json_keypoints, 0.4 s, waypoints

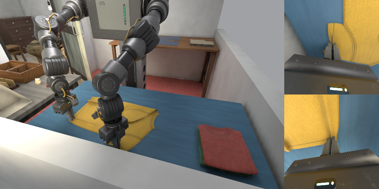R 577 -57 15, -3 0 -100, 100 4 -3, 5. L 650 250 15, 1 0 -100, -94 33 -1, 4. Base. Camera 989 496 527, -79 -29 -54, -34 94 -1
{"right": {"points": [581.2, -56.2, 134.6, 565.2, -57.2, 15.0, 589.7, -56.1, 14.3]}, "left": {"points": [648.8, 251.0, 134.8, 638.4, 254.3, 14.8, 660.7, 246.5, 14.9]}, "base": [0.0, 0.0, 0.000]}

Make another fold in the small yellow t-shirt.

{"right": {"points": [573.4, -57.9, 138.9, 564.6, -58.3, 18.8, 584.6, -57.4, 19.0]}, "left": {"points": [639.5, 251.5, 147.0, 633.2, 254.0, 26.7, 653.5, 247.6, 27.4]}, "base": [0.1, 0.0, 0.000]}
